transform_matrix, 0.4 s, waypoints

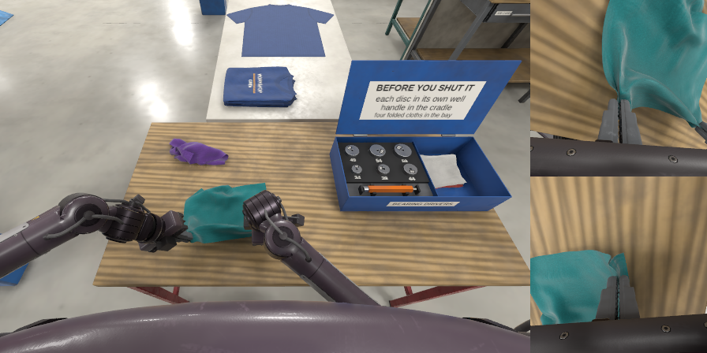R 387 12 77, 16 1 -99, -99 -1 -16, 2. L 363 222 85, 18 -35 -92, 43 -81 39, 2. Base. Head 0 56. Camera 125 2 749, 56 0 -83, 0 -100 0
right matrix: 0.009 -0.986 0.164 0.387 -1.000 -0.007 0.015 0.012 -0.013 -0.164 -0.986 0.077; gripper: 0.002
left matrix: 0.885 0.430 0.181 0.363 0.466 -0.813 -0.348 0.222 -0.002 0.393 -0.920 0.085; gripper: 0.002
base: 0.000 0.000 0.000
head: -0.001 0.979

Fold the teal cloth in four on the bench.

right matrix: 0.002 -0.996 0.089 0.361 -1.000 -0.002 0.004 0.008 -0.004 -0.089 -0.996 0.052; gripper: 0.003
left matrix: 0.962 0.253 0.099 0.334 0.269 -0.939 -0.215 0.216 0.038 0.233 -0.972 0.056
base: 0.000 0.001 0.000
